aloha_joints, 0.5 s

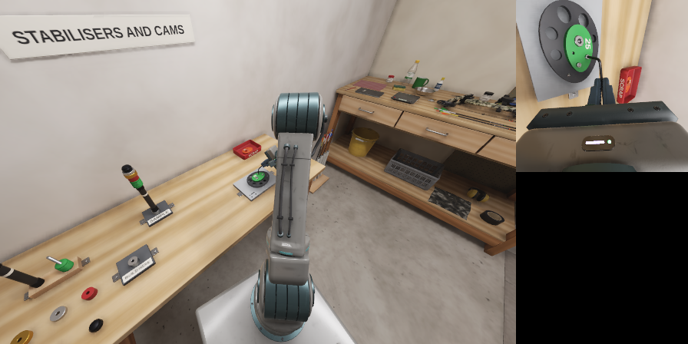R joints 34 31 -10 110 74 47 -33, 559 -259 77, 64 28 -72, 66 29 70, 3. Torso joints 447. Base. Camera -5 108 645, 63 -37 -68, -51 -86 0
[0.595, 0.548, -0.174, 1.911, 1.290, 0.814, -0.584, 0.03, 0.447, 0.000, 0.000, 0.000]

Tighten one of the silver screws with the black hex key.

[0.099, 0.638, -0.594, 1.644, 0.533, 0.930, 0.422, 0.00, 0.447, 0.000, 0.000, 0.000]
